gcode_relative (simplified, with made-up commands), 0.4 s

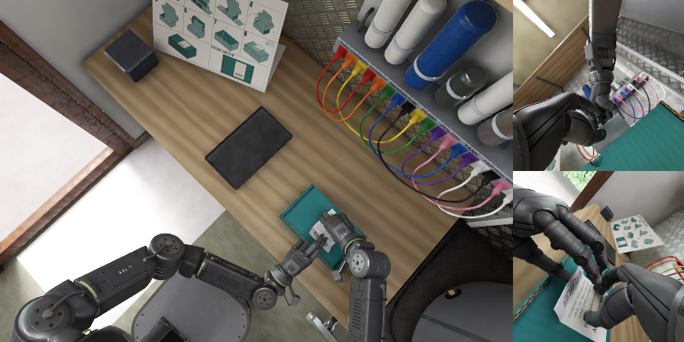R 626 -135 86, 17 0 -99, 26 96 5, 34, tips 13 17 105, 20 64 105, 5 64 105, -8 34 56, -18 33 50. L 564 -132 97, 92 -7 -38, -37 3 -93, 27, tips 11 -36 104, 17 -75 106, 4 -76 105, -9 -36 47, -18 -35 43. Base. Camera 449 -6 1059, 17 14 -98, 64 -77 0

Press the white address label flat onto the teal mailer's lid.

T1 G91 G1 X-0.6 Y0.3 Z0.0 A0.0 B0.0 C0.0 S38.6
T1 M100 (thumb) -0.6 -2.1 -0.5
T2 G91 G1 X-2.5 Y0.3 Z0.2
